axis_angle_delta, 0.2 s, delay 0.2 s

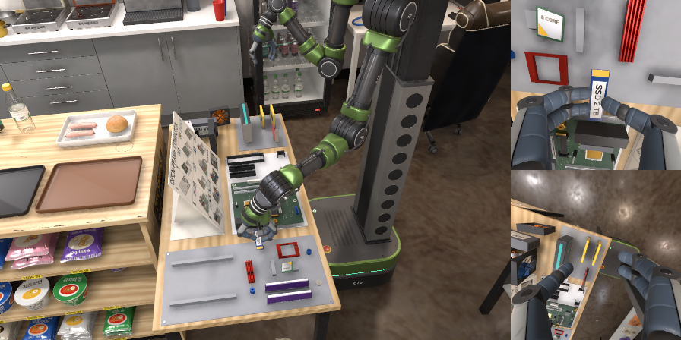R 392 -315 295, 0 0 -100, -91 -41 0, 65, tips 0 -42 145, 12 40 146, -12 40 146. L 517 506 54, -6 0 -100, 100 0 -6, 12, tips 0 15 129, 12 -14 131, -12 -14 131. Base. Camera 577 1327 1068, -6 -75 -65, -99 11 -4

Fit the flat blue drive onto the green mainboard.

right position: 0.0 -0.1 0.0; rotation: 0.93 -0.37 0.02 0.1; gripper: 6.5; thumb: 0.0 0.0 0.0; index: 0.0 0.0 0.0; middle: 0.0 0.0 0.0
left position: -4.0 -9.5 1.6; rotation: -0.03 1.00 0.00 6.3; gripper: 0.0; thumb: 0.0 -0.4 -0.2; index: 0.0 0.3 -0.1; middle: 0.0 0.3 -0.2
base: 0.0 0.0 0.0
